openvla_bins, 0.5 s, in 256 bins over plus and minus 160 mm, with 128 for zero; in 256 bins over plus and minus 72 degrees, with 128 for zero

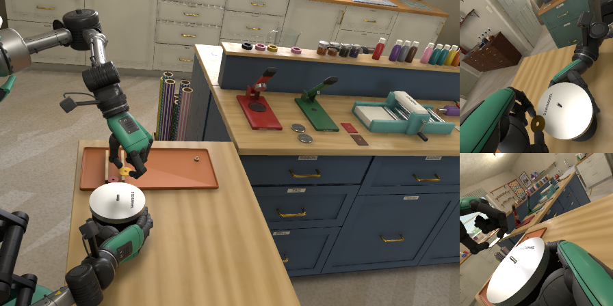R -257 147 942, -46 -35 82, 89 -13 44, 96, tips 15 -13 122, 21 111 122, 4 108 126, -12 107 122, -28 101 103. L -237 46 945, -19 81 56, -81 -45 38, 14, tips 17 -26 107, 17 -66 108, 6 -44 67, -10 -41 60, -21 -40 54. Camera 1622, 17 -81 -56

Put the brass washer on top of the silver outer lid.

128 128 128 128 128 128 244 128 128 128 128 128 128 128 128 128 128 128 128 128 128 128 122 158 106 128 128 128 30 128 128 128 128 128 128 128 128 128 128 128 128 128 128 128
